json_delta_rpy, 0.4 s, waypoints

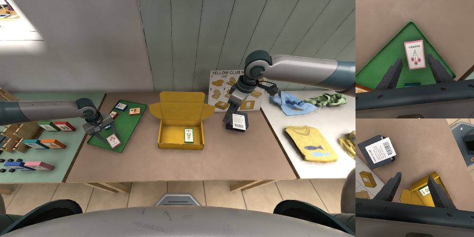R 509 -254 1070, 0 0 -100, -75 67 0, 72. L 494 403 880, 0 0 -100, -68 74 0, 68. Base. Head 0 53. Camera 130 0 1547, 60 0 -80, 0 -100 0

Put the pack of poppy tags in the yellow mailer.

{"right": {"position": {"x": -0.1, "y": 0.1, "z": 0.1}}, "left": {"position": {"x": -1.1, "y": -0.6, "z": -41.3}, "rotation": {"roll": 0.0, "pitch": 0.0, "yaw": -0.1}}, "head": {"pan": 0.1, "tilt": 0.0}}
